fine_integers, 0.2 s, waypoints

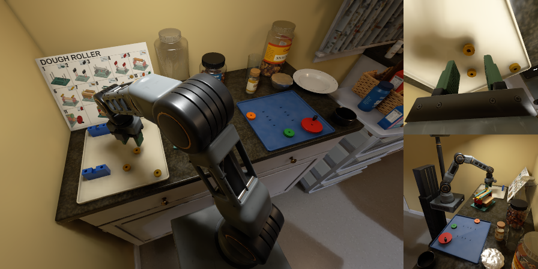R 462 260 88, 0 0 -100, -48 -88 0, 45. Base. Camera 12 143 602, 59 -20 -78, -32 -95 0
46203,25989,8830,30434,-7730,13,4505,0,0,0

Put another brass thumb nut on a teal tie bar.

46136,26395,6950,30578,-7089,11,4505,12,0,-2
